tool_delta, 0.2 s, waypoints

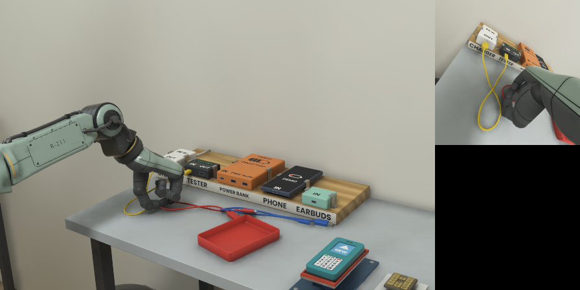R -145 540 1165, 0 100 0, 86 0 52, 0, tips 23 49 129, 25 64 131, 8 54 76, -14 51 67. Base. Camera 543, -1 32 95, 100 3 0

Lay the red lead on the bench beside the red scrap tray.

R500499501t503516489i503483488m500500500r500500500
